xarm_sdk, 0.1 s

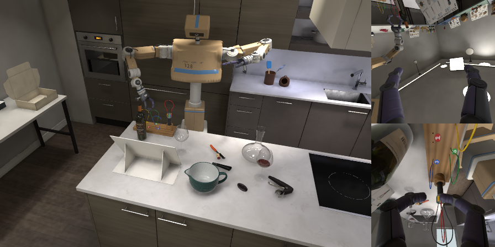R 397 -317 208, 12 49 -86, -97 24 0, 24, tips 0 -21 130, 0 20 131. L 329 246 559, 57 -82 -7, 81 55 20, 126, tips 0 75 146, 0 -74 147. Base. Camera 2128 49 1190, -84 -5 -53, -7 100 2
right.set_servo_cartesian([397.5, -316.8, 207.8, 179.7, 30.2, -104.1])
right.set_gripper_position(163)
right.move_thumb(0.0, -20.6, 130.1)
right.move_index(0.0, 20.2, 130.8)
left.set_servo_cartesian([329.0, 246.1, 559.1, 109.9, 77.9, 54.1])
left.set_gripper_position(850)
left.move_thumb(0.0, 74.6, 146.0)
left.move_index(0.0, -74.1, 146.5)
base.move(0.0, 0.0, 0.0)

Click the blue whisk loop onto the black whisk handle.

right.set_servo_cartesian([397.3, -319.4, 189.8, 180.0, 29.8, -101.4])
right.set_gripper_position(165)
right.move_thumb(0.0, -21.0, 130.8)
right.move_index(0.0, 20.6, 130.7)
left.set_servo_cartesian([329.1, 246.2, 559.1, 109.7, 77.9, 53.9])
base.move(0.1, 0.1, 0.0)
